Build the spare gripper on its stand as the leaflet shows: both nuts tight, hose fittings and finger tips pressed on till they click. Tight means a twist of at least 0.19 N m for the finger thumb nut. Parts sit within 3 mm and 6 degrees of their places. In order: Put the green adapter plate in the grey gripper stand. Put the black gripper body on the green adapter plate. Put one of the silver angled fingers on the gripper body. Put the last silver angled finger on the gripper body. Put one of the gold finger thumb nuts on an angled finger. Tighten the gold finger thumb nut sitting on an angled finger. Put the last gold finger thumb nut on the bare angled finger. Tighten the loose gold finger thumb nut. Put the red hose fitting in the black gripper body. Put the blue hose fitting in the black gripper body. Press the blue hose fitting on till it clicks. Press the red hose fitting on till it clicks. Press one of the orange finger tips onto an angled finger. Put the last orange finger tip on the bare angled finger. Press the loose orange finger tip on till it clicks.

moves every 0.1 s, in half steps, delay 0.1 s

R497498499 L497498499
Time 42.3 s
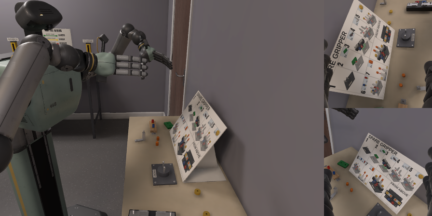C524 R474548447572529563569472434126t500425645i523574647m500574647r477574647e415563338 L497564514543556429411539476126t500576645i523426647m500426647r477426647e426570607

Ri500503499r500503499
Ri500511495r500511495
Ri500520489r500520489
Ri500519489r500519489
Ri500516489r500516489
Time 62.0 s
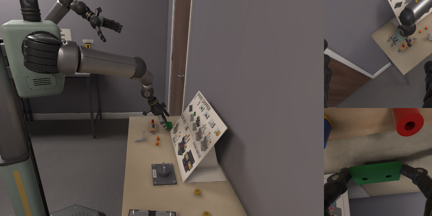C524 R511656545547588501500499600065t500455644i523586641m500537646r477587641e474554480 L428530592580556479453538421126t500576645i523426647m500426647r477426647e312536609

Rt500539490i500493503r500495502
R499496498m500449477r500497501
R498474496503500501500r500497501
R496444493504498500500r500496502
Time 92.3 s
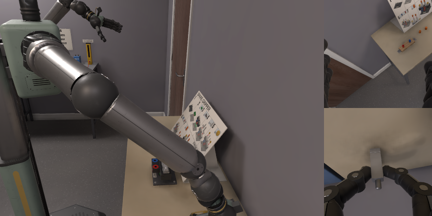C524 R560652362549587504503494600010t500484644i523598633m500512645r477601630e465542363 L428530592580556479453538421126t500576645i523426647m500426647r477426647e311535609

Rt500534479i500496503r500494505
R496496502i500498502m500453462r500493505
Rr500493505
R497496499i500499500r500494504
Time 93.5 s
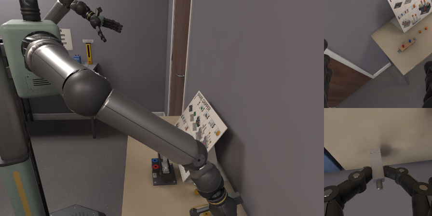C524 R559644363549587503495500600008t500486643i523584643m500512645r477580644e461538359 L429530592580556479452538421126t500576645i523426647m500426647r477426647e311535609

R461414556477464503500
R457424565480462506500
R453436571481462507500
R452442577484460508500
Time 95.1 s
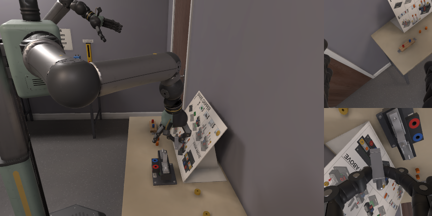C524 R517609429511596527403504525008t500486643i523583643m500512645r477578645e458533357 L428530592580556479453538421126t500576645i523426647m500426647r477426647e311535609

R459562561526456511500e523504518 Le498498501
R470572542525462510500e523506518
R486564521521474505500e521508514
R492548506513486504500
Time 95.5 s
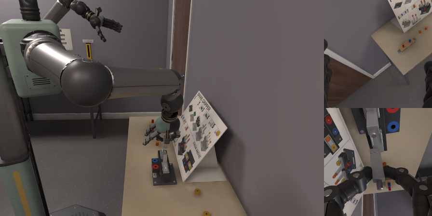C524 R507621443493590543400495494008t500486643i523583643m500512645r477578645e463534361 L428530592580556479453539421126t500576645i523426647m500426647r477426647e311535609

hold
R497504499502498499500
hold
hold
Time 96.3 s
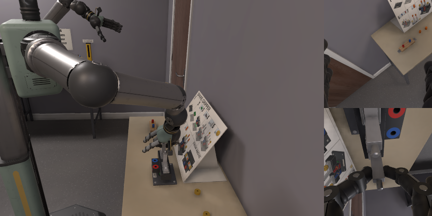C524 R507628443485586549402492485008t500486643i523583643m500512645r477578645e465535363 L428530592580556479453538421126t500576645i523426647m500426647r477426647e311535609

R497504499
R497504499
R497504499
R497504499
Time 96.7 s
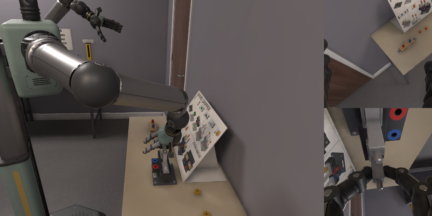C524 R507630443484585550402491485008t500486643i523583643m500512645r477578645e465535363 L428530592580556479453538421126t500576645i523426647m500426647r477426647e311535609

R498508501
R498510501
R500508500
R500506500
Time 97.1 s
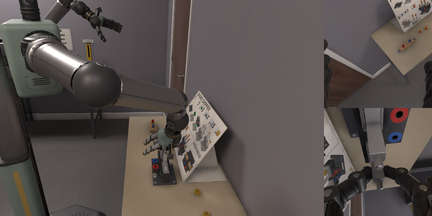C524 R507632443484585550402490485008t500486643i523583643m500512645r477578645e466536364 L428530592580556479453538421126t500576645i523426647m500426647r477426647e311535609

R497506499
R496506497
R496506497
hold
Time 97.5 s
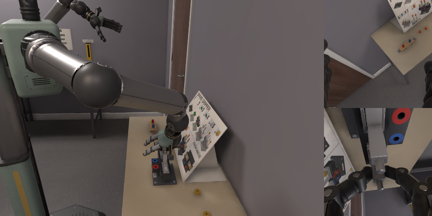C524 R507632444484585551402491485008t500486643i523583643m500512645r477578645e466536364 L428530592580556479453539421126t500576645i523426647m500426647r477426647e311535609

hold
R496500497
R496494497
hold
R496496500
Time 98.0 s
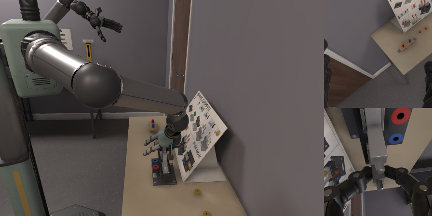C524 R507632443484585550402491485008t500486643i523583643m500512645r477578645e466536364 L428530592580556479453538421126t500576645i523426647m500426647r477426647e311535609

hold
R496502500
R497504499
R499504498
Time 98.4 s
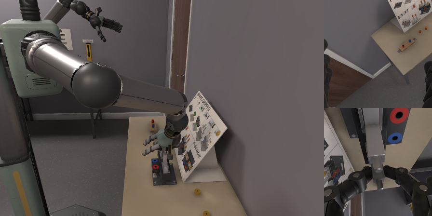C524 R507632443484585550402491485008t500486643i523583643m500512645r477578645e466536364 L428530592580556479453538421126t500576645i523426647m500426647r477426647e311535609

R499504498
R499506498
hold
hold
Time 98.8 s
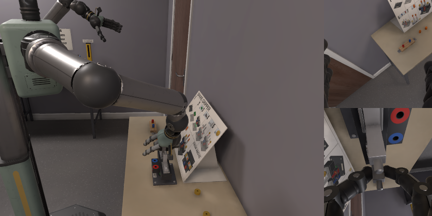C524 R507632444484585551402491485008t500486643i523583643m500512645r477578645e466536364 L428530592580556479453538421126t500576645i523426647m500426647r477426647e311535609

R498500496
R496494497
R499494498
hold
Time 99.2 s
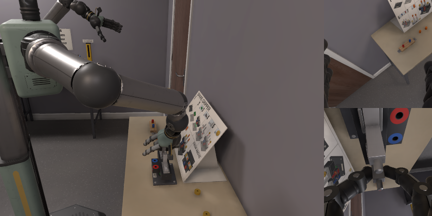C524 R507632443484585550402490485008t500486643i523583643m500512645r477578645e466536364 L428530592580556479453538421126t500576645i523426647m500426647r477426647e311535609

R500500500
R498502501
R497504499
hold
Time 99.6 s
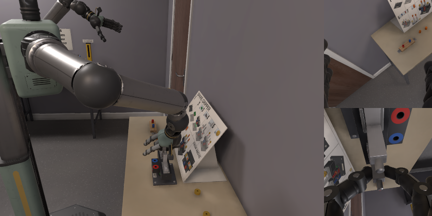C524 R507632444484585550402491485008t500486643i523583643m500512645r477578645e466536364 L428530592580556479453538421126t500576645i523426647m500426647r477426647e311535609

R499502498
R497502499
R497502499
hold
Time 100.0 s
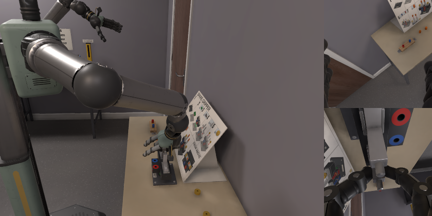C524 R507633443484585550402491485008t500486643i523583643m500512645r477578645e466536364 L428530592580556479453538421126t500576645i523426647m500426647r477426647e311535609

hold
Rt500525487i500499500m500461474
R497498499t500509497m500485494
Rt500499500i500501500m500499500
Ri500501500m500501500
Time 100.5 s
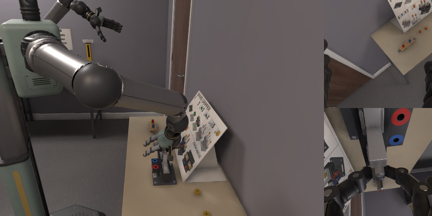C524 R507633443484585550402491485011t500485644i523582643m500513646r477578645e466536364 L428530592580556479453538421126t500576645i523426647m500426647r477426647e311535609

Rt500500499
Rt500500499m500500499
Rt500498499m500501499
Rt500496500m500503500
Rt500496500m500503500
Ri500504498m500503500r500505498
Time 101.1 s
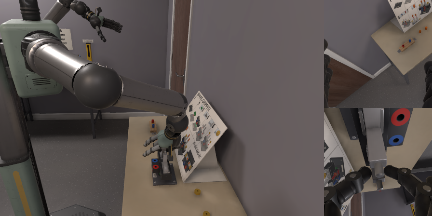C524 R507633443484585550402491485017t500481643i523583643m500516646r477578645e466536364 L428530592580556479453538421126t500576645i523426647m500426647r477426647e311535609

R500494500t500498501i500510494m500503500r500514492
R499474498i500513491r500514492
R499452498499498498500t500497502i500510492m500504501r500513491
R505438493493494490500t500493501m500507501r500512491
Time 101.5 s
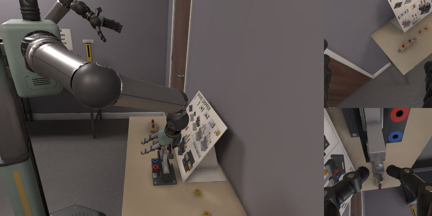C524 R507630443484585550402491485023t500479644i523593637m500520646r477591638e466536364 L429530592580556479453538421126t500576645i523426647m500426647r477426647e311535609

R514428484488492481500i500505496m500507501r500510492
R529422469482486473500t500495500m500505500
R542420456476482472500
R552428448476480474500
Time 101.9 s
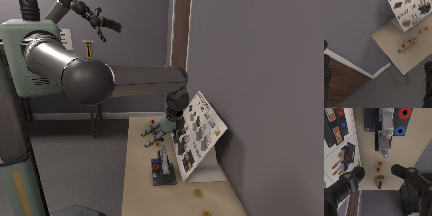C524 R513614438494591540403504477036t500472645i523595636m500526647r477601630e463533361 L428530592580556479453539421126t500576645i523426647m500426647r477426647e311535609

R561440444477480476500t500499500i500504497
R568464436476480479500e519480519
R571490432476478483500i500504497e524482521
R565528438478478487500i500504496e528492528
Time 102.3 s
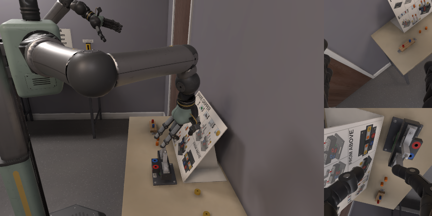C524 R527604425505597524409515460038t500471645i523598633m500527647r477602630e465529363 L428530592580556479453538421126t500576645i523426647m500426647r477426647e311535609

R554562448479478490500i500504496e529498530
R541584461479476495500e533506533
R529596474480476497500
R519606481482476500500
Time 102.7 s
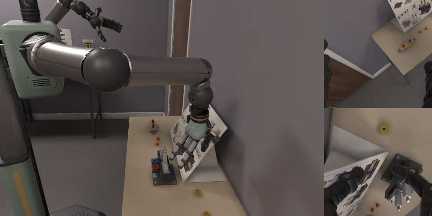C524 R538618415507599511419512443038t500471645i523598633m500527647r477602630e471528369 L428530592580556479453539421126t500576645i523426647m500426647r477426647e312536609

R514604488484476504500
R507606492486476507500
R504604495488476508500
R503588496493482508500
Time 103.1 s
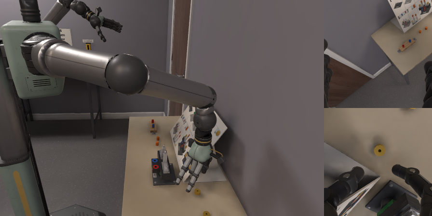C524 R540641412501600500431501428038t500471645i523598633m500527647r477602630e480534380 L428530592580556479453539421126t500576645i523426647m500426647r477426647e312536609

R501562497496490505500
R497532499496494502500
hold
hold
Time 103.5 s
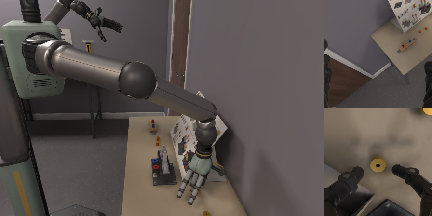C524 R541653412498600497437496423038t500471645i523598633m500527647r477602630e485540389 L429530592580556479453538421126t500576645i523426647m500426647r477426647e312536609

hold
R497512499500492500500
R496526497501484502500t500501500m500498500
R496528497501488502500t500505500m500495500
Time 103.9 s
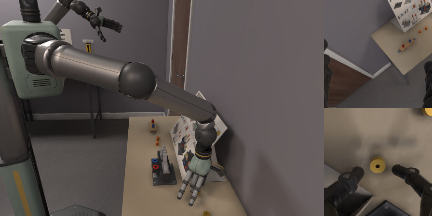C524 R541655412498600497440496420038t500471645i523598633m500527647r477602630e485541389 L428530592580556479453539421126t500576645i523426647m500426647r477426647e312536609

R497520499500496500500t500508500m500492500
R497510499t500511500m500490500
Rm500492500
Rt500504499i500504497m500494498r500499501
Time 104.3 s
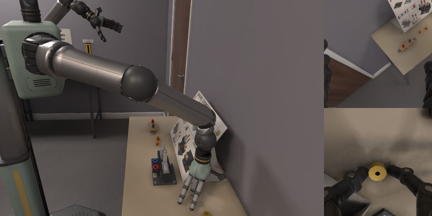C524 R541659412497600497443496418022t500479645i523598633m500519647r477602630e485543391 L428530592580556479453538421126t500576645i523426647m500426647r477426647e312536609

Rt500507497i500501499m500487495r500495504
Rt500511495i500497502m500481491r500494505
Ri500494505m500482492r500494505
Rt500512496i500494505m500481493r500494505
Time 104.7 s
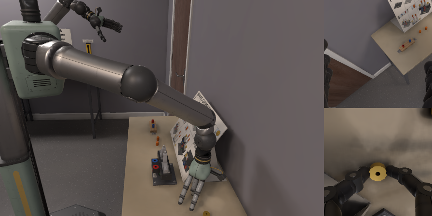C524 R540659412497600497443496418019t500480644i523597633m500517646r477597633e485543391 L428530592580556479453538421126t500576645i523426647m500426647r477426647e312536609

Ri500493505m500482493r500493505
Rr500493505
Ri500496503r500493504
R497492499i500495503r500493504
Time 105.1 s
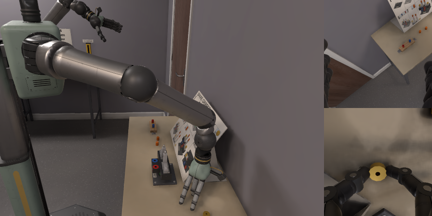C524 R540659412497600497443496418019t500481645i523590639m500517646r477590639e485543391 L428530592580556479453538421126t500576645i523426647m500426647r477426647e312536609

R497470499499500498500
R497444499501500497500i500498501r500494503
R496418500500500496500i500498501e487454471
R494404501500500496500i500497501r500495502
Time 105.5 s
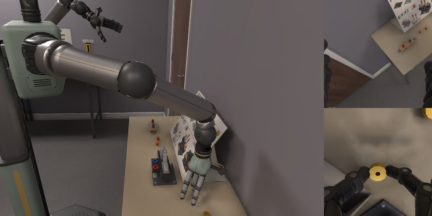C524 R540651412499600497443497418019t500481645i523586642m500517646r477582643e484540388 L429530592580556479453538421126t500576645i523426647m500426647r477426647e312536609

R490398503500502496500
R486400503i500497502r500497501
R484400504499500498500i500496502
R477402507499500498500
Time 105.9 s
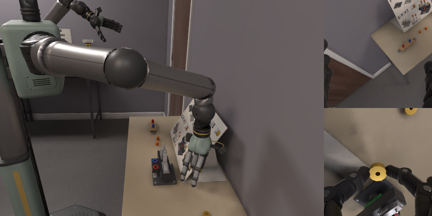C524 R539629412502600497442499419019t500481645i523583643m500517646r477578645e479530380 L428530592580556479453538421126t500576645i523426647m500426647r477426647e311536609

R465408511i500499500
R452418516i500499500e481466481
R433452523501502502500e480478479
R419492530e478496475
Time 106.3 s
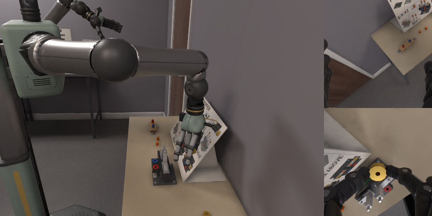C524 R530610416504600497442499419019t500481645i523579645m500517646r477578645e474524373 L428530592580556479452538421126t500576645i523426647m500426647r477426647e311536609

R420534528500502504500
R433562523501502506500
R445580519501500506500
R456582516501500506500
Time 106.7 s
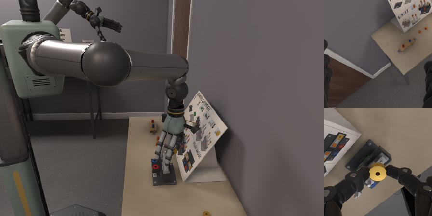C524 R515619421501600497440498420019t500481645i523579645m500517646r477578645e471525369 L428530592580556479453538421126t500576645i523426647m500426647r477426647e312536609

R471572508
R482554505501500502500
R489530501
R496508500
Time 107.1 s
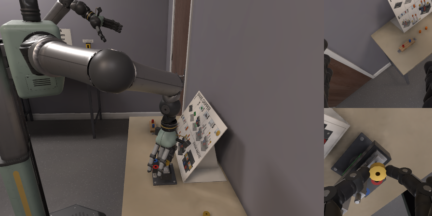C524 R509634423498600497441496420019t500481645i523579645m500517646r477578645e473530371 L428530592580556479453538421126t500576645i523426647m500426647r477426647e312536609

hold
hold
R502500499503500501500
R504502498
R502502499501500502500
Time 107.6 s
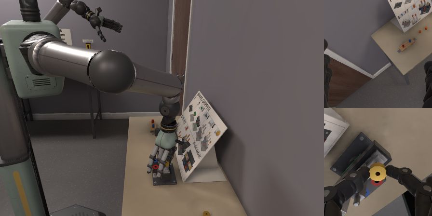C524 R509634423498600497441497420019t500481645i523579645m500517646r477578645e473530371 L428530592580556479453538421126t500576645i523426647m500426647r477426647e312536609

R498504501
R497504499
R497506499
R497506499
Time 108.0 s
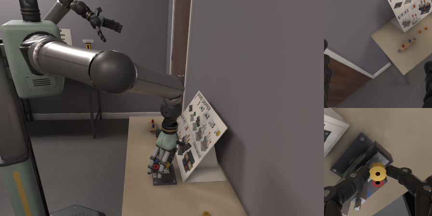C524 R510635423497600498441496420019t500481645i523579645m500517646r477578645e473530371 L428530592580556479453538421126t500576645i523426647m500426647r477426647e312536609

R497504499
hold
R499500498
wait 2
R499500498500512500500
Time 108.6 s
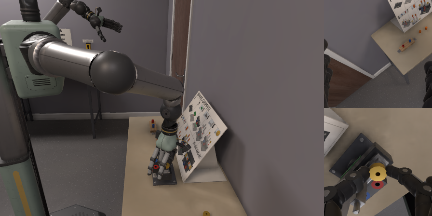C524 R509636423497600498441497420019t500481645i523579645m500517646r477578645e474531372 L428530592580556479453538421126t500576645i523426647m500426647r477426647e312536609

R499500498500528500500
R499500498500558500500
R499500498500586500500
R499500498502602499500
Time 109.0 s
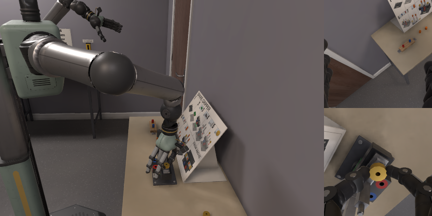C524 R509636423497600498424496436018t500481645i523579645m500517646r477578645e473531371 L428530592580556479453538421126t500576645i523426647m500426647r477426647e312536609

R499500498503606501500
R497500499501606502500e497500495
R497500499500606500500t500509496i500499500m500486495
R500500500500604500500t500503499m500495499
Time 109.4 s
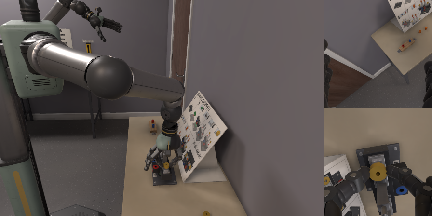C524 R509636423496600501400496508018t500481645i523579645m500517646r477578645e472533370 L428530592580556479453538421126t500576645i523426647m500426647r477426647e312536609

R499500498501596502500t500499500i500501500m500501500
R497498499503570501500i500501500
R498498501503532501500t500499500
R498498501501472502500t500499500m500500499
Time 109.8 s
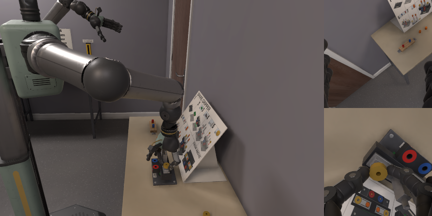C524 R509636423498600503428496569022t500480645i523579645m500519647r477578645e470534368 L428530592580556479453538421126t500576645i523426647m500426647r477426647e312536609

R498498501498418501500t500497500i500501499m500502500r500502499e510492515
R498498501499394498500t500497500m500503500
R499498498499388498500t500497500m500502500
R498498496499390498500t500499500i500508496r500508496e509490513
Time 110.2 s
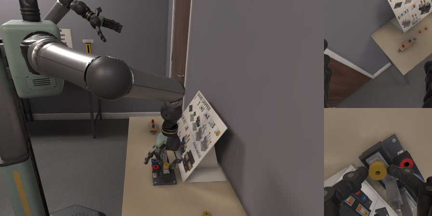C524 R509636424496600502405496529026t500477645i523579644m500521646r477579644e472533369 L428530592580556479453538421126t500576645i523426647m500426647r477426647e312536609

R499498498500390500500t500502500i500523485m500499500r500524485
R498498501500390500500t500505500m500496500
R497500499499394498500t500501500m500500501
R498498501499424498500t500504499i500504497m500494499r500503497
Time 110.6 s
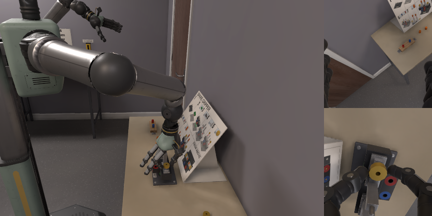C524 R509636423495600499414495449025t500478645i523598633m500520646r477598633e473532372 L428530592580556479453538421126t500576645i523426647m500426647r477426647e311535609

R497498499500464500500t500508498i500496504m500488496r500498502
R497498499500526500500t500513495i500494505m500480492r500494505
R499498498500582500500i500494505m500482493r500494505e497498499
R499498498500608500500t500512496i500494505r500494505
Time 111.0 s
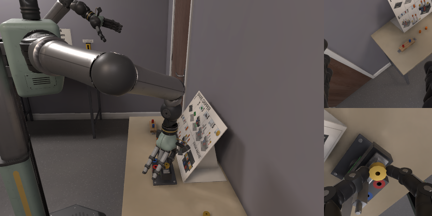C524 R509636423496600497430495429019t500480644i523599633m500517646r477600632e474532372 L428530592580556479453538421126t500576645i523426647m500426647r477426647e311535609

R497498499500610500500i500493505r500494505
R497498499502610499500m500482493r500493505
R499498498503612501500t500509497i500497502m500486495r500496502
R499498498501610502500t500503499i500502499m500495499r500502499
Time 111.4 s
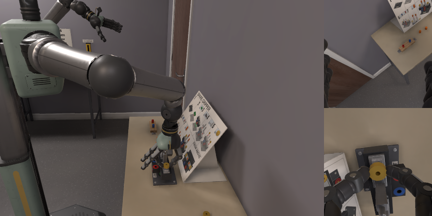C524 R509636423496600501400496503019t500481644i523591639m500517646r477592638e472533370 L428530592580556479453538421126t500576645i523426647m500426647r477426647e311535609

R500498500500606500500t500499500i500504497m500501500r500505496e496500493
R498498501500576500500r500504497
R497498499500536500500t500499500r500502498
R497500499500474500500t500499500m500500499r500501500
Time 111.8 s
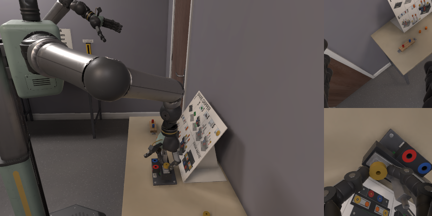C524 R510636424498600503427496569022t500479644i523592638m500520647r477594636e471534368 L428530592580556479453538421126t500576645i523426647m500426647r477426647e312536609

R497500499500418500500t500498500m500502500r500501500
R497498499500392500500t500497500m500502500
R499498498500388500500t500498500m500501500e513490512
R499498498499390498500m500501500r500501499
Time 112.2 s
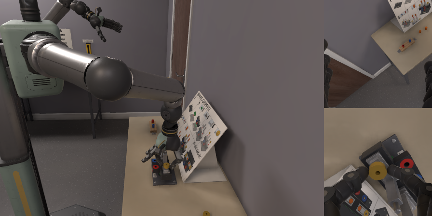C524 R509636423496600502405495529026t500477645i523590639m500521646r477595635e471534369 L428530592580556479453538421126t500576645i523426647m500426647r477426647e312536609

R498498501499390498500t500501500i500513490m500499500r500507493
R497500499499390498500t500504500m500496500
R499500498499396498500t500503499i500510492m500496499r500507494e507490510
R497498499500424500500t500500501i500505495m500500501r500506495
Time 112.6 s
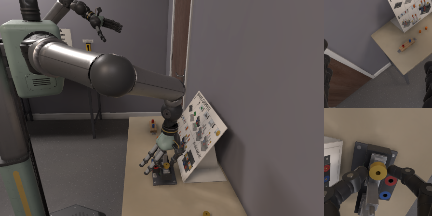C524 R509636423496600499414496449025t500477645i523597634m500520646r477597634e473532371 L428530592580556479453538421126t500576645i523426647m500426647r477426647e311536609

R498496501500462500500t500501500m500497500
R497498499500526500500t500506498i500499500m500490497r500501499
R499500498500582500500t500512496i500497502m500482493r500496504
R499498498500606500500t500513495i500496503m500481492r500493506
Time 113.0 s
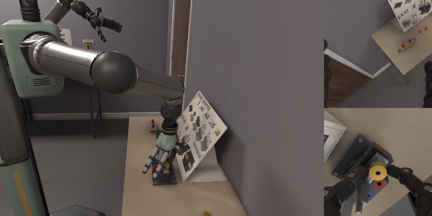C524 R509636423496600497429496429022t500479645i523598633m500518646r477602630e474531372 L428530592580556479453538421126t500576645i523426647m500426647r477426647e311536609

R500498500500612500500t500512496i500496503r500493506
R500498500502610499500i500497502r500493505e492500493
R499498498503610501500t500509497m500486495r500496503
R499498498503612501500t500503499i500502499m500495498r500501499
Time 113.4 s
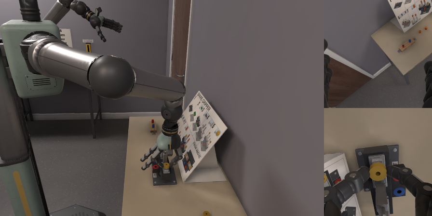C524 R509636423496600501400496502019t500481644i523589640m500517646r477593637e472533370 L428530592580556479453538421126t500576645i523426647m500426647r477426647e311535609

R497498499500606500500t500499500i500504497m500500499r500504497
R498498501500576500500m500500499r500504497
R498498501500536500500t500499500m500500499
R497498499500474500500t500499500m500501500
